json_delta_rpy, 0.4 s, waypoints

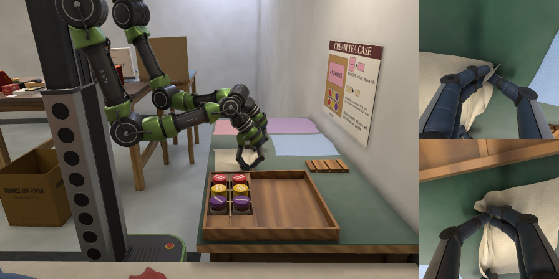R 554 -147 15, 0 -1 -100, -100 9 0, 0, tips 0 -6 142, 12 7 144, -12 7 144. L 594 34 16, 0 0 -100, 100 6 0, 0, tips 0 4 141, 12 -7 144, -12 -7 145. Base. Camera 481 -1097 487, -7 93 -35, 100 5 -5

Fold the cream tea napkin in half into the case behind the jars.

{"right": {"position": {"x": 23.5, "y": -1.2, "z": -1.9}, "rotation": {"roll": -0.1, "pitch": 0.1, "yaw": 0.0}, "grip": 0.46, "thumb": {"thumb_x": 0.0, "thumb_y": -30.6, "thumb_z": 4.3}, "index": {"index_x": 0.0, "index_y": 33.7, "index_z": 2.5}, "middle": {"middle_x": 0.0, "middle_y": 34.1, "middle_z": 2.0}}, "left": {"position": {"x": 22.9, "y": -0.2, "z": -2.9}, "rotation": {"roll": 0.1, "pitch": 0.1, "yaw": 0.0}, "grip": 0.45, "thumb": {"thumb_x": 0.0, "thumb_y": 32.7, "thumb_z": 4.3}, "index": {"index_x": 0.0, "index_y": -31.1, "index_z": 2.2}, "middle": {"middle_x": 0.0, "middle_y": -33.2, "middle_z": 2.0}}}
